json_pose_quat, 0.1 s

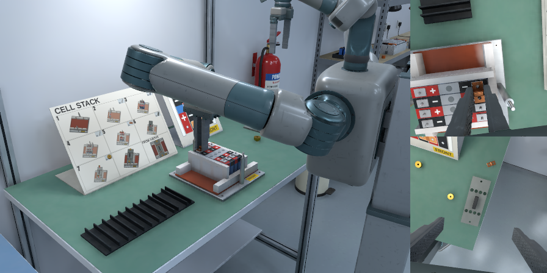R 454 -450 1228, 0 0 -100, 0 -100 0, 128. L 505 68 958, 0 0 -100, 99 -14 0, 20. Base. Camera -142 1063 1510, 49 -77 -40, -84 -54 1
{"right": {"position": [0.454, -0.450, 1.228], "rotation": [0.000, -1.000, 0.000, 0.001], "gripper": 0.128}, "left": {"position": [0.505, 0.068, 0.958], "rotation": [0.000, -0.755, -0.656, 0.001], "gripper": 0.020}, "base": [0.000, 0.000, 0.000]}

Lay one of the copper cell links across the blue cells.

{"right": {"position": [0.457, -0.449, 1.227], "rotation": [0.001, -1.000, 0.022, 0.002], "gripper": 0.088}, "left": {"position": [0.505, 0.069, 0.958], "gripper": 0.035}}
